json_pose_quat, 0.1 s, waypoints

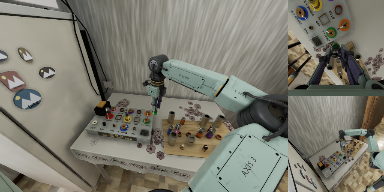R 648 145 195, 0 -1 -100, 97 -24 0, 27. Base. Head 24 35. Camera 237 36 567, 75 33 -58, 40 -91 0
{"arm": {"position": [0.648, 0.145, 0.195], "rotation": [0.002, 0.787, 0.617, -0.005], "gripper": 0.027}, "base": [0.000, 0.000, 0.000], "head": [0.416, 0.615]}

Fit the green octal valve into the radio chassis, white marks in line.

{"arm": {"position": [0.638, 0.189, 0.165], "rotation": [-0.001, 0.833, 0.553, -0.002], "gripper": 0.017}}
